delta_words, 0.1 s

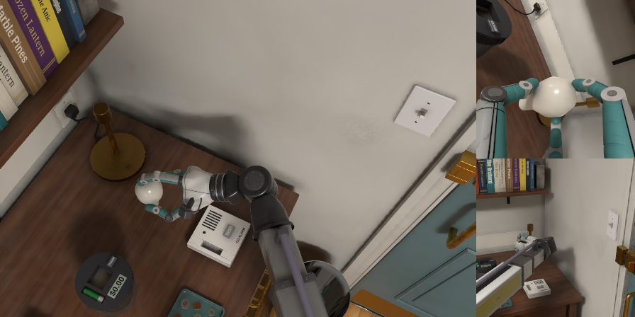R -151 946 447, -94 32 10, -7 -48 88, 57, tips 0 -37 146, 30 18 145, -33 19 146. Camera 1161, 4 87 49, 100 -4 0

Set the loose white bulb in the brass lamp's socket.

R right 1 up 25 tipright 1 close 15t500524491i471485487m532479484
